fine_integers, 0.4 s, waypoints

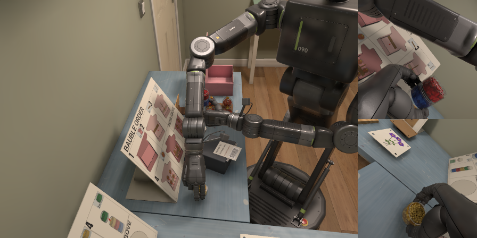R 609 -77 48, 0 0 -100, 75 67 0, 44, tips 15 17 124, 24 77 125, 6 75 125, -9 40 59, -21 39 54. L 364 -275 189, -38 -93 -1, -93 38 0, 45, tips 14 -14 124, 23 -74 126, 6 -74 125, -10 -38 58, -22 -42 51. Base. Camera 999 294 829, -50 -58 -64, -71 70 -7
60906,-7737,4795,-12825,-28665,-31,4393,1524,1716,12421,2359,7669,12519,557,7549,12515,-943,3992,5948,-2084,3929,5406,36440,-27528,18871,9204,-13751,9176,4549,1417,-1380,12425,2322,-7427,12560,612,-7431,12531,-1003,-3788,5841,-2192,-4209,5088,0,0,0

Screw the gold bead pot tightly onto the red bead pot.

57879,-10101,13230,-4829,-31050,-23,2909,1798,4863,11515,2177,5998,12138,536,5897,12016,-950,4004,5815,-2084,4029,5206,36401,-27547,18895,9205,-13749,9176,3052,1705,-4153,11822,2238,-6050,12252,578,-6033,12066,-1019,-3782,5850,-2137,-4147,5101,-5,17,-1
